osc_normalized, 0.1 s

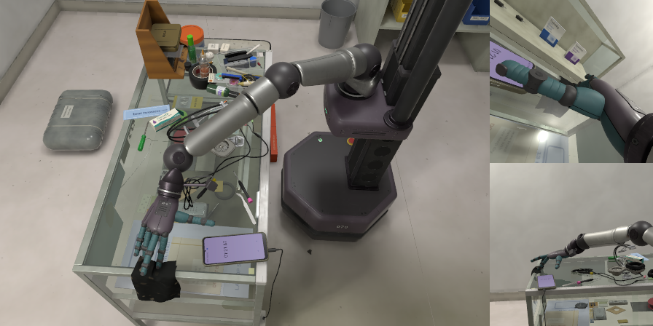R 615 609 740, 11 34 -93, 16 92 36, 96, tips 123 8 35, 22 107 124, 4 153 102, -13 102 122, -35 111 98. Camera 385 966 1631, 3 -58 -81, -100 -6 0

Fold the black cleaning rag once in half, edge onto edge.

[0.005, -0.002, 0.004, -0.023, -0.077, 0.002, -1.00, 0.000, 0.000, 0.000, 0.000, 0.000, 0.000, 0.000, 0.000, 0.000, 0.000, 0.000, 0.000, 0.000, 0.000, 0.000]
